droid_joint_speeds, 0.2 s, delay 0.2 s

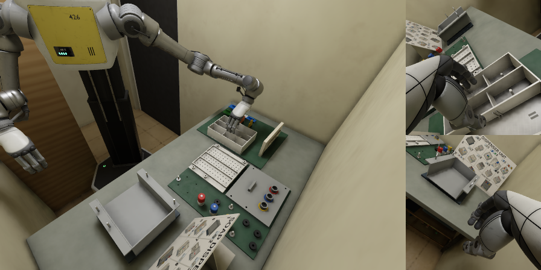R joints 9 19 -24 131 25 -86 2, 505 -122 177, 7 6 -100, 76 64 9, 33, tips 14 26 135, 25 75 135, 6 76 135, -11 76 131. L joints -14 53 32 76 89 -92 -84, 306 712 97, -1 0 -100, -61 79 1, 65, tips 12 -10 134, 25 -91 136, 6 -92 135, -11 -92 131. Torso joints 880. Base. Camera 1049 342 752, -71 19 -67, 20 98 6

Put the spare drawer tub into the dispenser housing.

[0.00, 0.00, 0.00, 0.00, 0.00, 0.00, 0.00, 0.68, 0.000, 0.000, 0.000, 0.000, 0.000, 0.000, 0.000, 0.000, 0.000, 0.000, 0.000, 0.000, 0.06, -0.05, -0.07, -0.15, -0.05, 0.07, -0.14, 0.37, 0.000, 0.000, 0.000, 0.000, 0.000, 0.000, 0.000, 0.000, 0.000, 0.000, 0.000, 0.000, 0.000, 0.000, 0.000, 0.00]
